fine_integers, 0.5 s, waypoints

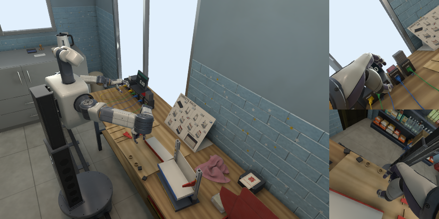R 344 -335 125, 14 -19 -97, -98 12 -17, 26, tips 15 19 124, 15 75 125, 6 44 74, -10 40 66, -21 39 60. L 588 239 192, 53 -31 -79, -73 31 -61, 64, tips 15 -7 124, 24 -86 126, 6 -87 125, -10 -40 66, -22 -39 60. Base. Camera -315 -1251 1176, 57 60 -57, 75 -66 6
34377,-33479,12518,20417,-23374,3698,2567,1536,1853,12421,1492,7487,12534,626,4354,7400,-980,4013,6569,-2150,3886,5975,58813,23918,19164,-14694,22964,-8274,6427,1453,-695,12413,2366,-8574,12572,602,-8670,12491,-965,-4005,6585,-2154,-3937,5962,0,0,0

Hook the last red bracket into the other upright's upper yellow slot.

36319,-14480,8375,25381,-21032,-4134,2572,1528,1869,12422,1488,7468,12530,622,4392,7349,-985,4009,6553,-2147,3885,5966,58793,23894,19168,-14697,22965,-8281,6448,1459,-704,12415,2364,-8592,12572,606,-8683,12509,-969,-4014,6615,-2127,-3887,5961,-1,-7,2
